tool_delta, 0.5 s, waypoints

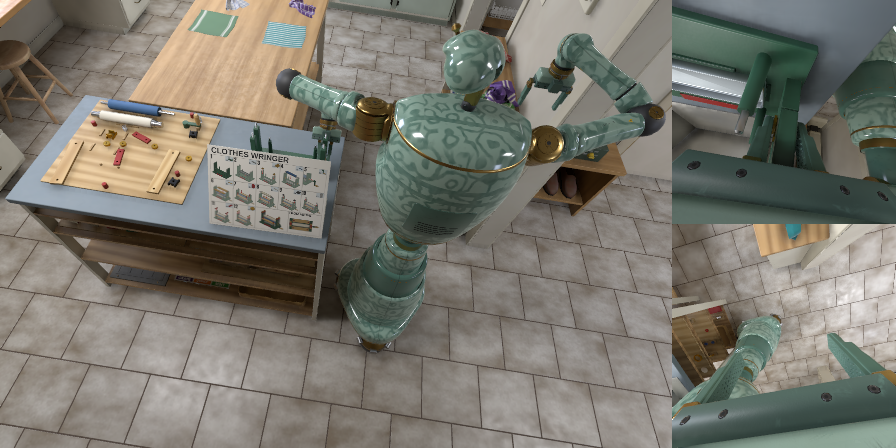R 773 809 1055, 0 100 0, 99 0 -13, 110. L 48 1143 1048, -8 79 -61, 99 0 -13, 28. Base. Camera 1219, 7 84 54, 100 -9 0

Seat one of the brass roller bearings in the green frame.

R500500500 L500500500500500500511 B500500500
